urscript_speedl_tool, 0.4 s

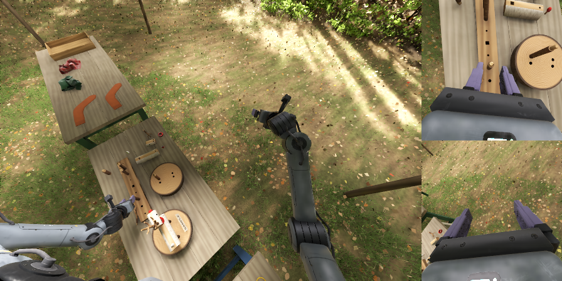R 259 527 453, 6 64 77, 98 13 -18, 94. L -466 860 108, -23 82 53, 92 0 40, 38. Base. Head 17 60. Camera 1765, 0 87 50, 100 0 0

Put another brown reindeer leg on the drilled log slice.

speedl(in_tool([0.000, 0.000, 0.000, 0.00, 0.00, 0.00]), a=5) # right
rq_move(0) # right
speedl(in_tool([-0.004, -0.002, 0.006, 0.00, 0.00, 0.00]), a=5) # left
rq_move(151) # left
set_base([0.000, 0.000, 0.000])
set_head([0.00, 0.00])
